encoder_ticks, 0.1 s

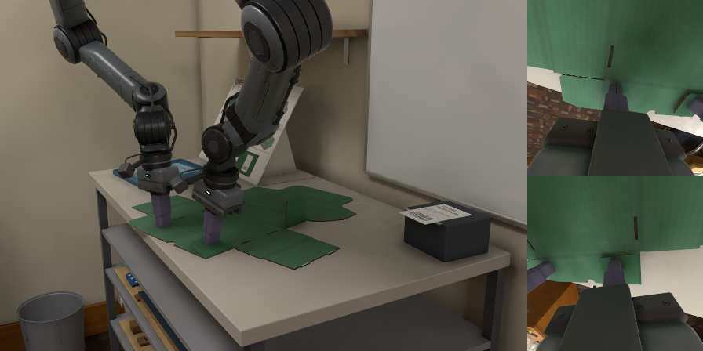R joints 17 37 -80 94 -35 -39 103, 206 -103 21, -3 24 -97, 14 -96 -24, 0. L joints 19 28 -87 92 -36 -53 127, 184 62 15, 1 -9 -100, 14 -99 9, 1. Torso joints 706. Base. Camera -342 -995 422, 59 77 -25, 79 -61 -1
2244,2474,1142,3120,1646,1604,3224,0,2267,2369,1062,3092,1640,1440,3491,1,706,0,0,2048

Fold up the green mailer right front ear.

2241,2436,1149,3135,1612,1540,3262,0,2269,2363,1052,3072,1662,1454,3476,5,705,0,0,2048
